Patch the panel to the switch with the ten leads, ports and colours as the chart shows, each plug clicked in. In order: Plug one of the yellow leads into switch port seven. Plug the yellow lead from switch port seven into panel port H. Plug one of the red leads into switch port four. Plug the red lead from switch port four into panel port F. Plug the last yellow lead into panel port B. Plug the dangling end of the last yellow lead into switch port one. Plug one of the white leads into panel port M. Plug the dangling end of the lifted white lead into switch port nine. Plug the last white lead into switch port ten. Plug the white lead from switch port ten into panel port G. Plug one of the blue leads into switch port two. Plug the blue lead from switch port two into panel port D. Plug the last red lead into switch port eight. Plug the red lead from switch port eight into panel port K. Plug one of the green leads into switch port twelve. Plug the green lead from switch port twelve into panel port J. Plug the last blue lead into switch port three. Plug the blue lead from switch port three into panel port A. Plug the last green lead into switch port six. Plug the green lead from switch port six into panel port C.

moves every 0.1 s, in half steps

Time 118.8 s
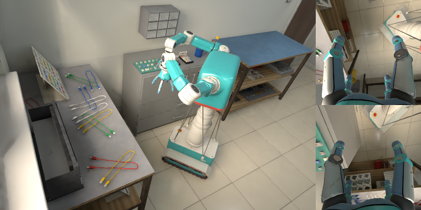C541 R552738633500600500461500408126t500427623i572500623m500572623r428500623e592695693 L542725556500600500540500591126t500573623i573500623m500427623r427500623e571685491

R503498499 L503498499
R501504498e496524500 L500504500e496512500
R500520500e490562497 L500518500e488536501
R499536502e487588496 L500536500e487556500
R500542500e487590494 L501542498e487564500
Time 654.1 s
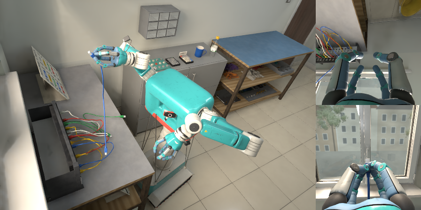C541 R456619452415472455450568553002t500499620i507500623m500514622r484500622e479660540 L533710405447582479580541456035t500524623i525500623m500476623r476500623e631685412

hold
hold
hold
hold
hold
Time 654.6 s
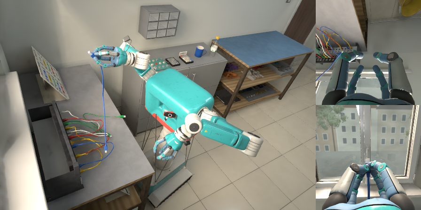C541 R456619452415472455450568553002t500499620i507500623m500514622r484500622e479660540 L533710405447582479580541456035t500524623i525500623m500476623r476500623e631685412

hold
hold
hold
hold
L491500513499500502500
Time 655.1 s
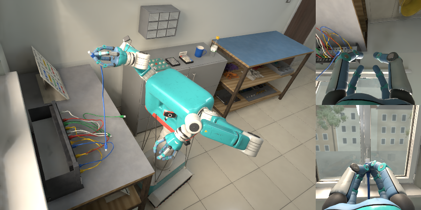C541 R456619452415472455450568553002t500499620i507500623m500514622r484500622e479660540 L532710405446582479580541456035t500524623i525500623m500476623r476500623e631685412

L478506531498498504500
L457512559497496505500
L441518582496494507500
L430522597496492509500
L425524601496492509500e400464504
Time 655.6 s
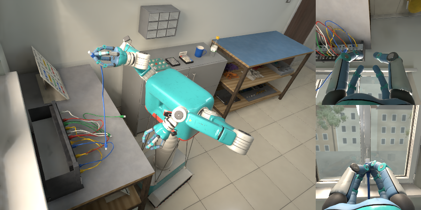C541 R456619452415472455450568553002t500499620i507500623m500514622r484500622e479660540 L517715424443577473579545459035t500524623i525500623m500476623r476500623e618681411

L424522603496494509500e390462514
L426522604495494511500e378468524
L426522595496494509500e379474532
L425518583496494507500
L425510565499496506500
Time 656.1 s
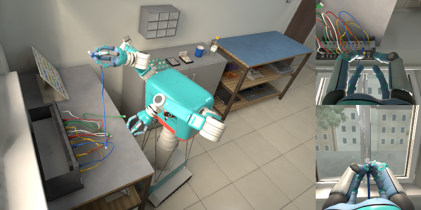C541 R456619452415472455450568553002t500499620i507500623m500514622r484500622e479660540 L496721449439572467578549461035t500524623i525500623m500476623r476500623e586673418

L430504546500498504500
L446500527
L466498514
L485496508
hold
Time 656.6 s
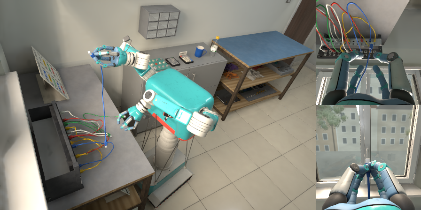C541 R456619452415472455450568553002t500499620i507500623m500514622r484500622e479660540 L485721455438571467578550462035t500524623i525500623m500476623r476500623e572673424

hold
hold
hold
hold
hold
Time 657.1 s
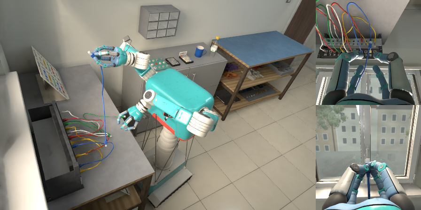C541 R456619452415472455450568553002t500499620i507500623m500514622r484500622e479660540 L485721455438571467578550462035t500524623i525500623m500476623r476500623e572673424

hold
hold
hold
hold
hold
